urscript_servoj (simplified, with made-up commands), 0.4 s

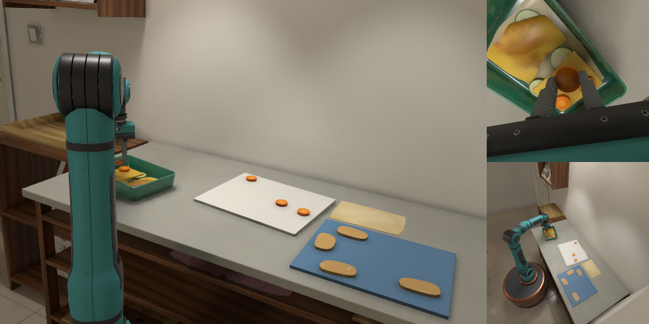R joints -34 -1 108 0 73 -11, 536 319 97, 0 0 -100, -71 71 0, 32. Camera -574 -574 600, 87 35 -33, 40 -92 7
servoj([-0.5922, -0.0235, 1.8832, -0.0030, 1.2789, -0.1932])
rq_move(180)

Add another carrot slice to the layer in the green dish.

servoj([-0.5896, -0.0085, 1.9365, -0.0029, 1.2107, -0.1956])
rq_move(183)
